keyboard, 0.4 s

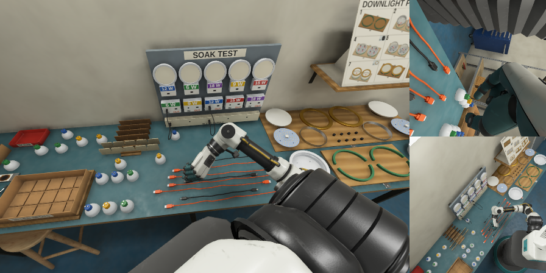R -74 589 313, -80 59 12, -13 2 -99, 13, tips 15 27 125, 15 67 126, 6 44 74, -10 40 66, -21 39 60. Base. Head -36 50. Camera 717, 0 77 64, 100 0 0

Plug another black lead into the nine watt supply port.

> a5 f41 s47 k1 q12 j2
